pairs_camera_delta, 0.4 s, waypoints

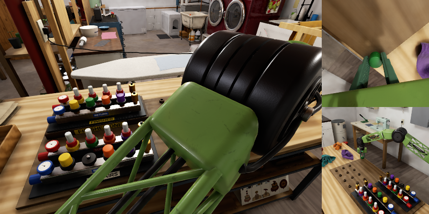R 444 120 666, 0 81 58, 25 -57 78, 30. Base. Camera 1367, 0 -81 -59

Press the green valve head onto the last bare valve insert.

position x=-9 y=-9 z=-9 rotation rx=+0.0 ry=+0.5 rz=+0.6 grip=-10 | base forward=+0 left=+0 turn_left=+0.0
